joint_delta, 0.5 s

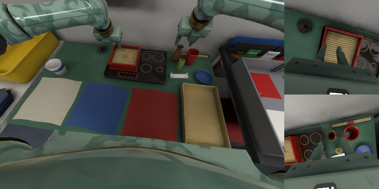R joints 109 34 -93 95 103 -94 92, 618 -152 137, 38 1 -93, 0 -100 -1, 56. L joints 102 40 -92 98 95 -89 85, 619 194 92, 39 -1 -92, -2 -100 0, 33. Torso joints 227. Base. Head 6 64. Camera 177 7 439, 43 4 -90, 10 -100 0

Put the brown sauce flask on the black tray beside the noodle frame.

R467481502451466530463497 L467590528473455565382503 B500500500 E500499
